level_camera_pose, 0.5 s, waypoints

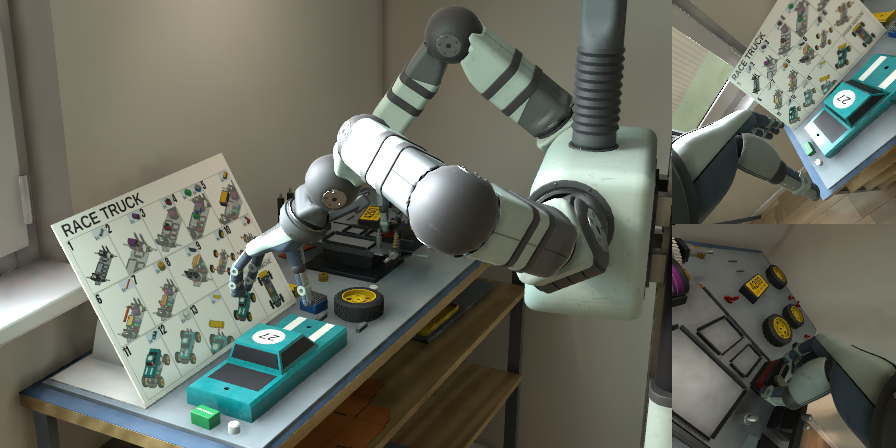R 101 672 1824, 2 100 0, 49 -1 87, 23, tips 14 14 104, 13 62 105, 5 38 53, -9 36 47. L -89 558 1248, -1 100 0, 88 1 -47, 81, tips 13 10 103, 18 -89 104, 3 -89 105, -11 -90 102. Base. Camera 772, 0 35 94, 100 1 0
R525668706502600500549499587023t500500500i500500500m500500500r500500500 L478640562499600500588501453081t500500500i500500500m500500500r500500500 B500500500

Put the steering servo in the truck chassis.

R525668706502600500549499587031t499495500i500507500m500499506r500498505
